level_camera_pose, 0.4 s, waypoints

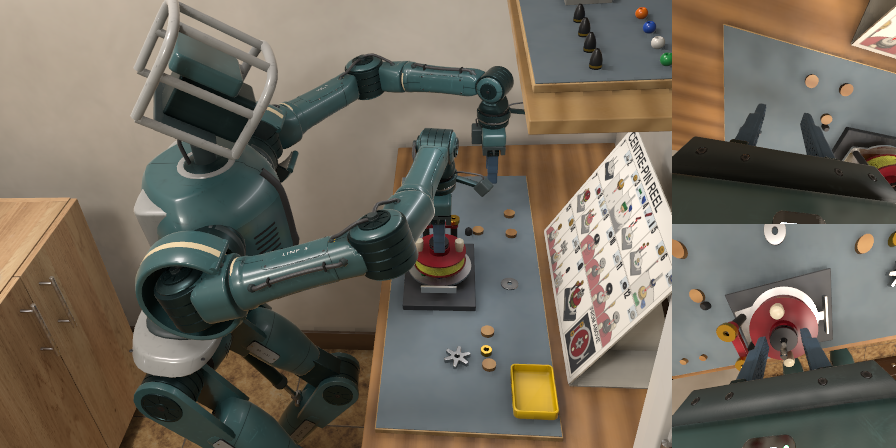R 109 858 1054, 0 100 0, -13 0 -99, 45. L 252 872 1291, -1 100 -1, -13 -1 -99, 50. Base. Camera 976, -7 60 79, 99 11 0
R527714514500600500487500401045 L563718573499600499487499401050 B500500500

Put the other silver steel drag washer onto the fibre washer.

R527701511500600500483500401045
